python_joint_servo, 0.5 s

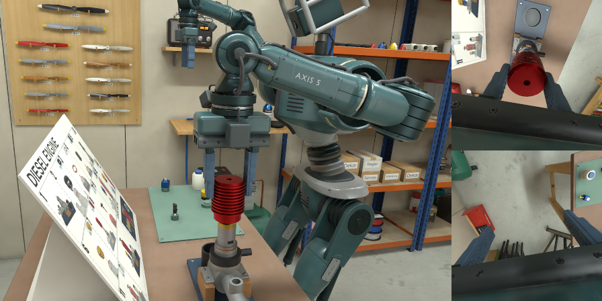R joints -18 136 41 99 135 -95 35, 387 -277 368, 0 0 -100, 0 100 0, 110. L joints 91 70 -75 79 87 -106 97, 463 487 199, -1 0 -100, -100 4 1, 52. Torso joints 428. Base. Camera 630 991 403, -29 -92 -26, -96 29 5
right.servo_j([-0.315, 2.365, 0.715, 1.729, 2.353, -1.664, 0.614])
right.gripper.move(0.110)
left.servo_j([1.584, 1.216, -1.304, 1.384, 1.521, -1.854, 1.695])
left.gripper.move(0.052)
torso.move(0.428)
base.move(0.000, 0.000, 0.000)

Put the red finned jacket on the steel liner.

left.servo_j([1.567, 1.220, -1.307, 1.393, 1.522, -1.835, 1.701])
left.gripper.move(0.042)
